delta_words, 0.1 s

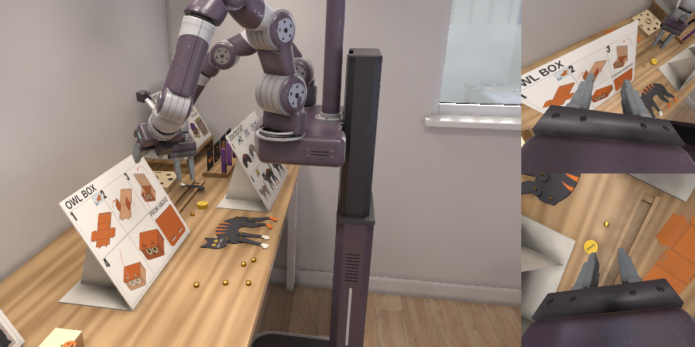R -261 567 1555, 14 93 -34, -92 -1 -40, 36. L -277 345 1117, -43 67 60, 81 0 59, 50. Base. Camera 1478, 0 33 94, 100 0 0

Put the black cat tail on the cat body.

R left 2 down 6 away 25 tipaway 1 ccw 9 L right 0 tipaway 0 B500500500
